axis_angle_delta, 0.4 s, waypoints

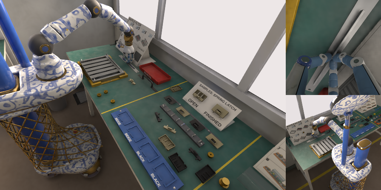R 628 138 10, 1 0 -100, 100 2 1, 0, tips 0 -12 144, 6 3 144, -4 2 145. Base. Camera 88 -918 677, 42 63 -66, 86 -51 6

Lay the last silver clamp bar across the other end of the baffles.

position: -0.3 0.2 2.2; rotation: 0.97 0.09 -0.24 0.1; gripper: 1.3; thumb: 0.0 1.6 -0.9; index: -2.2 -1.2 -1.8; middle: 2.3 -1.2 -1.9
base: 0.0 0.0 0.0
